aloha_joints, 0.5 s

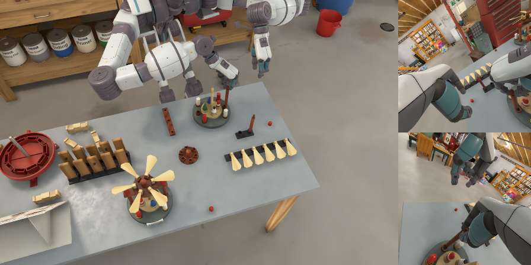R joints 123 36 -77 125 64 -75 54, 625 62 197, 4 4 -100, 80 60 6, 0, tips 21 46 153, 25 71 155, 9 55 79. L joints 120 59 -62 128 69 -89 56, 656 194 276, 5 -1 -100, -99 13 -5, 22, tips 21 -28 153, 22 -87 154, 9 -54 93. Torso joints 324. Base. Camera 1475 -479 1299, -50 23 -83, 42 91 0
[2.092, 1.038, -1.075, 2.228, 1.211, -1.559, 0.984, 0.19, 0.021, -0.028, 0.153, 0.022, -0.087, 0.154, 0.009, -0.054, 0.093, 2.148, 0.634, -1.352, 2.190, 1.123, -1.315, 0.941, 0.00, 0.021, 0.046, 0.153, 0.025, 0.071, 0.155, 0.009, 0.055, 0.079, 0.324, 0.000, 0.000, 0.000]

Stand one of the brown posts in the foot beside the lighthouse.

[2.093, 1.038, -1.076, 2.229, 1.210, -1.560, 0.984, 0.18, 0.021, -0.028, 0.153, 0.022, -0.087, 0.154, 0.009, -0.054, 0.093, 2.144, 0.639, -1.351, 2.202, 1.128, -1.320, 0.945, 0.00, 0.022, 0.056, 0.150, 0.026, 0.062, 0.152, 0.009, 0.056, 0.079, 0.324, 0.000, 0.000, 0.000]
